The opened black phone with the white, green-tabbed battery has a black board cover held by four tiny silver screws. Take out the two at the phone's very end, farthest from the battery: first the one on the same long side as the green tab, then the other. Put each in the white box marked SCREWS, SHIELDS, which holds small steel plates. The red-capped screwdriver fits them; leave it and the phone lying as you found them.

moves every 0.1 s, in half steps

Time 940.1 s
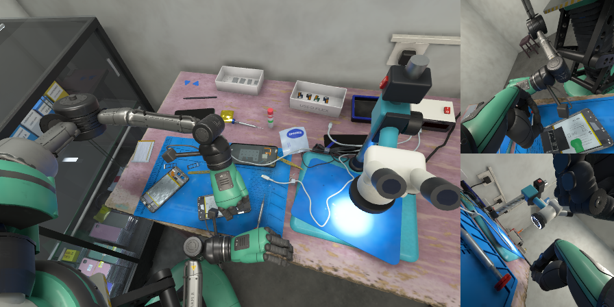C557 R511661279580558485560423520000t513540623i521548625m504550625r488551622l472553609e460643196 L477651303500600500476500597000t517459606i519447608m506456568r490459561l478460555e394600346

R512484514502484499500 L500500500500498500500t500498499
R515482519500480497500 L503502500500490500500
R518480522502478496500 L503504500500478500500
R518480526504474495500 L503506500500470500500
R519482531503470493500 L503506500499468498500
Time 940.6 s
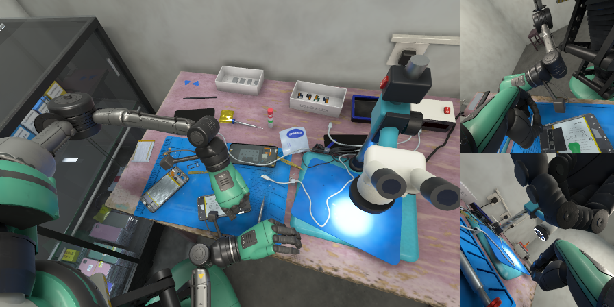C557 R516656286583556503552420531000t513540623i521548625m504550625r488551622l472553609e466642191 L477652303499600500460500592000t517459606i519447608m506456568r490459561l478460555e391599346

R519482533503468493500 L503508500499468498500
R518480536503468493500 L503508500500468500500
R515482538504466495500 L503508500500468500500i500502499
R512484541504464495500 L503506500499468498500
R508486543503462493500 L501506502499468498500e482482503
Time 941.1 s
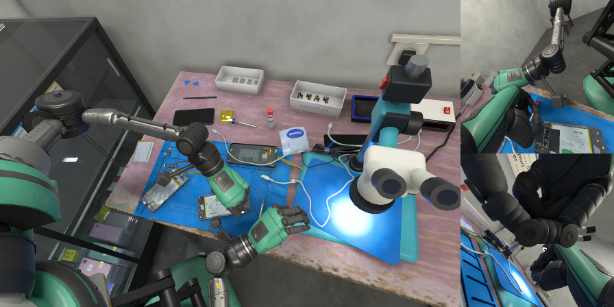C557 R520651298581550531535417543000t513540623i521548625m504550625r488551622l472553609e476640186 L478654303500600499434500575000t517459606i519447608m506456568r490459561l478460555e385597346

R505488545503460493500i500502500 L503506500500468500500
R502492545503462493500 L504508502500466500500
R501494546503462493500 L503508500499466498500
R497496544504462495500 L503506500499468498500
R493498542504462495500e543474509 L503508500500468500500
